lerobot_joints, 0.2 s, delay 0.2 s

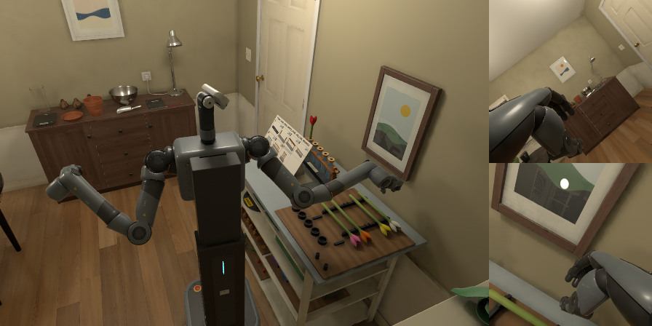R joints -47 29 85 84 62 -56 0, -100 -844 192, 24 -21 -95, 15 -96 25, 27, tips 17 25 123, 26 69 125, 6 69 125, -13 40 67. L joints -40 19 82 128 108 -74 -39, 214 581 294, 58 -1 -81, -81 1 -58, 45, tips 17 -16 123, 26 -77 124, 6 -77 124, -13 -41 67. Torso joints 733. Base. Camera -1116 154 1186, 80 -21 -56, -25 -97 0
{"right_j1.pos": -46.6, "right_j2.pos": 29.5, "right_j3.pos": 84.7, "right_j4.pos": 83.6, "right_j5.pos": 61.9, "right_j6.pos": -55.9, "right_j7.pos": 0.2, "right_grip.pos": 29, "right_thumb_x.pos": 16.6, "right_thumb_y.pos": 24.9, "right_thumb_z.pos": 123.4, "right_index_x.pos": 25.5, "right_index_y.pos": 68.8, "right_index_z.pos": 124.6, "right_middle_x.pos": 5.6, "right_middle_y.pos": 68.9, "right_middle_z.pos": 124.5, "right_ring_x.pos": -13.1, "right_ring_y.pos": 40.3, "right_ring_z.pos": 66.8, "left_j1.pos": -40.5, "left_j2.pos": 18.5, "left_j3.pos": 82.1, "left_j4.pos": 128.4, "left_j5.pos": 107.7, "left_j6.pos": -73.8, "left_j7.pos": -39.3, "left_grip.pos": 47, "left_thumb_x.pos": 16.8, "left_thumb_y.pos": -15.7, "left_thumb_z.pos": 123.5, "left_index_x.pos": 26.3, "left_index_y.pos": -77.2, "left_index_z.pos": 124.4, "left_middle_x.pos": 5.6, "left_middle_y.pos": -77.3, "left_middle_z.pos": 123.9, "left_ring_x.pos": -13.1, "left_ring_y.pos": -40.7, "left_ring_z.pos": 66.5, "t1.pos": 733.3, "forward.pos": 0.0, "left.pos": 0.0, "turn_left.pos": 0.0}

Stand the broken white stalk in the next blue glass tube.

{"right_j1.pos": -41.1, "right_j2.pos": 27.0, "right_j3.pos": 80.3, "right_j4.pos": 75.6, "right_j5.pos": 61.2, "right_j6.pos": -47.3, "right_j7.pos": -6.9, "right_grip.pos": 29, "right_thumb_x.pos": 16.6, "right_thumb_y.pos": 25.7, "right_thumb_z.pos": 123.4, "right_index_x.pos": 25.4, "right_index_y.pos": 68.9, "right_index_z.pos": 124.6, "right_middle_x.pos": 5.6, "right_middle_y.pos": 68.9, "right_middle_z.pos": 124.5, "right_ring_x.pos": -13.2, "right_ring_y.pos": 40.5, "right_ring_z.pos": 66.8, "left_j1.pos": -40.5, "left_j2.pos": 18.5, "left_j3.pos": 82.1, "left_j4.pos": 128.3, "left_j5.pos": 107.8, "left_j6.pos": -73.8, "left_j7.pos": -39.3, "left_grip.pos": 47, "left_thumb_x.pos": 17.1, "left_thumb_y.pos": -15.5, "left_thumb_z.pos": 123.5, "left_index_x.pos": 26.4, "left_index_y.pos": -76.8, "left_index_z.pos": 124.3, "left_middle_x.pos": 5.6, "left_middle_y.pos": -76.6, "left_middle_z.pos": 123.8, "left_ring_x.pos": -13.3, "left_ring_y.pos": -40.7, "left_ring_z.pos": 66.6, "t1.pos": 733.4, "forward.pos": 0.0, "left.pos": 0.0, "turn_left.pos": 0.0}
